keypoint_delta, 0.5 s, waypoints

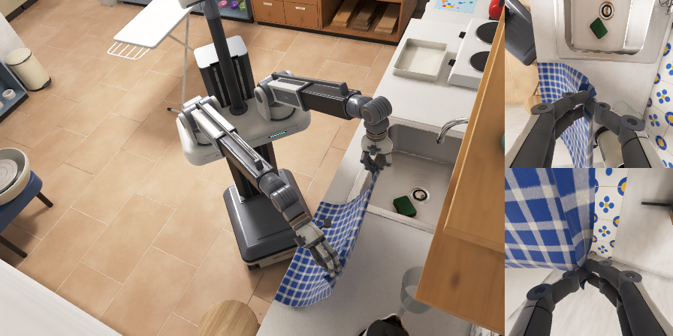R 39 1083 447, 47 43 -77, 42 -88 -23, 0, tips 0 -10 145, 12 3 146, -12 4 148. L 222 1079 784, 6 99 -9, 88 -10 -47, 0, tips 0 4 145, 12 -7 146, -12 -10 146. Camera 2336, -14 78 61, 98 17 0

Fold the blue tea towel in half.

R505574493497512505498513504t500531481i500478488m500475484 L503581491494501512494499511t500471481i500522488m500523487
